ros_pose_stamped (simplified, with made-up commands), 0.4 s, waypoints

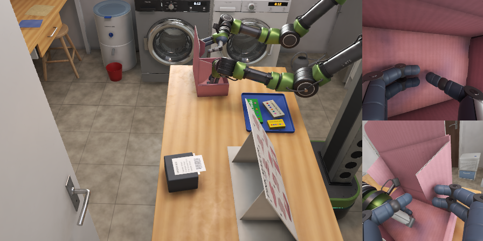R 731 -109 144, 69 66 -28, 63 -75 -20, 34, tips 0 -26 129, 12 27 131, -12 23 130. L 700 -31 10, 27 -29 -92, 1 -95 30, 9, tips 0 14 130, 12 -13 131, -12 -11 131. Base. Camera 794 1318 1025, 3 -72 -69, -100 -4 0
right_pose: {position: {x: 0.7311, y: -0.1089, z: 0.1437}, orientation: {x: -0.769, y: -0.217, z: -0.531, w: 0.282}}
right_gripper: {position: 0.0340}
right_thumb: {thumb_x: 0.0000, thumb_y: -0.0262, thumb_z: 0.1294}
right_index: {index_x: 0.0115, index_y: 0.0272, index_z: 0.1309}
right_middle: {middle_x: -0.0115, middle_y: 0.0226, middle_z: 0.1299}
left_pose: {position: {x: 0.7003, y: -0.0313, z: 0.0101}, orientation: {x: 0.979, y: 0.027, z: 0.134, w: 0.151}}
left_gripper: {position: 0.0087}
left_thumb: {thumb_x: 0.0000, thumb_y: 0.0138, thumb_z: 0.1297}
left_index: {index_x: 0.0115, index_y: -0.0128, index_z: 0.1308}
left_middle: {middle_x: -0.0115, middle_y: -0.0112, middle_z: 0.1306}
base: {forward: 0.0000, left: 0.0000, turn_left: 0.000}

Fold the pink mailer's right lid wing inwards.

right_pose: {position: {x: 0.7671, y: -0.0713, z: 0.1394}, orientation: {x: -0.770, y: -0.217, z: -0.530, w: 0.282}}
right_gripper: {position: 0.0330}
right_thumb: {thumb_x: 0.0000, thumb_y: -0.0258, thumb_z: 0.1293}
right_index: {index_x: 0.0115, index_y: 0.0238, index_z: 0.1307}
right_middle: {middle_x: -0.0115, middle_y: 0.0253, middle_z: 0.1308}
left_pose: {position: {x: 0.6991, y: -0.0329, z: -0.0095}, orientation: {x: 0.977, y: 0.025, z: 0.134, w: 0.165}}
left_gripper: {position: 0.0173}
left_thumb: {thumb_x: 0.0000, thumb_y: 0.0143, thumb_z: 0.1301}
left_index: {index_x: 0.0115, index_y: -0.0131, index_z: 0.1309}
left_middle: {middle_x: -0.0115, middle_y: -0.0287, middle_z: 0.1396}
